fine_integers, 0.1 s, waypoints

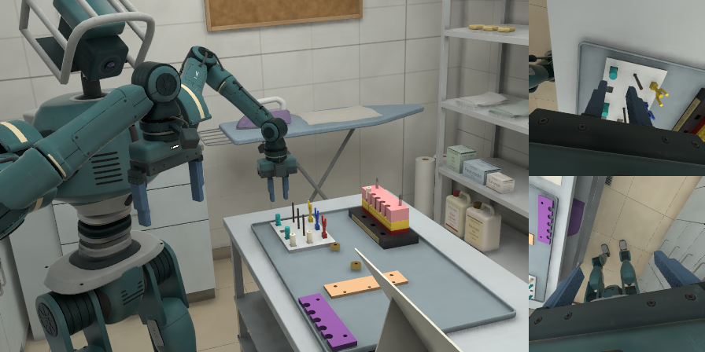R 396 -129 1229, 0 0 -100, 0 -100 0, 110. L 110 528 961, 0 1 -100, 61 79 1, 31. Base. Camera 1064 -689 1573, -60 73 -33, 78 62 -6
39598,-12852,122937,-31412,-1,6,11000,10985,52847,96122,-10078,-29716,-151,3092,0,0,0

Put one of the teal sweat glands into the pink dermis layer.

39619,-12816,122870,-31414,0,4,11000,10512,52471,95664,-10192,-29623,-31,3092,38,3,-3
